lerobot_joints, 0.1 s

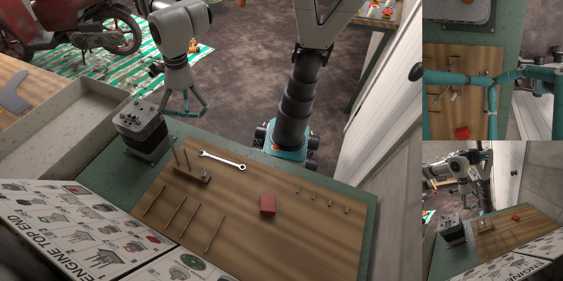R joints 65 73 -57 130 86 -99 -89, 456 -342 135, 0 0 -100, -80 60 0, 7, tips 0 -7 167, 9 5 168, -10 5 168. Torso joints 319. Base. Camera 905 -74 662, -57 -25 -78, -32 94 -7
{"j1.pos": 64.6, "j2.pos": 73.3, "j3.pos": -57.5, "j4.pos": 129.8, "j5.pos": 86.4, "j6.pos": -98.9, "j7.pos": -89.1, "grip.pos": 4, "thumb_x.pos": 0.0, "thumb_y.pos": -7.1, "thumb_z.pos": 167.0, "index_x.pos": 9.3, "index_y.pos": 5.3, "index_z.pos": 167.7, "middle_x.pos": -9.9, "middle_y.pos": 5.3, "middle_z.pos": 167.8, "t1.pos": 318.9, "forward.pos": 0.0, "left.pos": 0.0, "turn_left.pos": 0.0}

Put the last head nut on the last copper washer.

{"j1.pos": 66.7, "j2.pos": 76.2, "j3.pos": -55.1, "j4.pos": 126.0, "j5.pos": 89.8, "j6.pos": -101.0, "j7.pos": -100.9, "grip.pos": 0, "thumb_x.pos": 0.0, "thumb_y.pos": -4.3, "thumb_z.pos": 165.6, "index_x.pos": 5.2, "index_y.pos": 3.5, "index_z.pos": 165.0, "middle_x.pos": -5.0, "middle_y.pos": 2.7, "middle_z.pos": 165.2, "t1.pos": 318.9, "forward.pos": 0.1, "left.pos": -0.1, "turn_left.pos": 0.0}
